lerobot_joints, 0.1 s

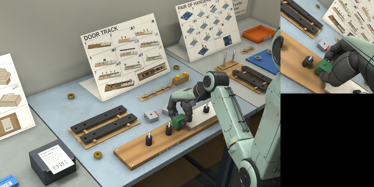R joints 13 -3 118 14 -80 -22, 529 -35 918, 0 0 -100, 98 19 0, 24, tips 20 34 148, 31 78 150, 9 77 150, -13 52 67. Torso joints 736. Base. Camera -355 666 1812, 71 -41 -57, -48 -87 4
{"j1.pos": 13.1, "j2.pos": -3.3, "j3.pos": 117.7, "j4.pos": 14.3, "j5.pos": -80.2, "j6.pos": -21.8, "grip.pos": 21, "thumb_x.pos": 20.0, "thumb_y.pos": 34.4, "thumb_z.pos": 148.4, "index_x.pos": 30.7, "index_y.pos": 78.1, "index_z.pos": 149.6, "middle_x.pos": 8.5, "middle_y.pos": 77.3, "middle_z.pos": 149.6, "ring_x.pos": -13.5, "ring_y.pos": 52.1, "ring_z.pos": 67.0, "t1.pos": 735.7, "forward.pos": 0.0, "left.pos": 0.0, "turn_left.pos": 0.0}

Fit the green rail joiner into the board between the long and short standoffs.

{"j1.pos": 13.2, "j2.pos": -3.5, "j3.pos": 116.2, "j4.pos": 14.8, "j5.pos": -78.9, "j6.pos": -22.8, "grip.pos": 8, "thumb_x.pos": 21.1, "thumb_y.pos": 57.8, "thumb_z.pos": 141.2, "index_x.pos": 29.6, "index_y.pos": 67.1, "index_z.pos": 146.5, "middle_x.pos": 7.6, "middle_y.pos": 63.4, "middle_z.pos": 143.8, "ring_x.pos": -13.5, "ring_y.pos": 52.2, "ring_z.pos": 67.0, "t1.pos": 735.7, "forward.pos": 0.2, "left.pos": 0.0, "turn_left.pos": 0.0}
